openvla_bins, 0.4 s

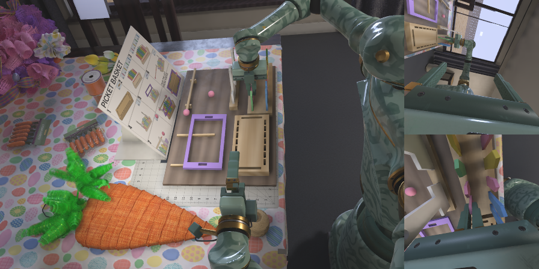R 174 -151 1344, 17 65 75, 98 -2 -21, 5. L 79 87 860, 12 -76 64, -18 -65 -74, 110. Base. Camera 1011, -16 -65 -74

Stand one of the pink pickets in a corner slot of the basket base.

126 117 116 128 128 128 1 128 128 128 128 128 128 255 128 128 128
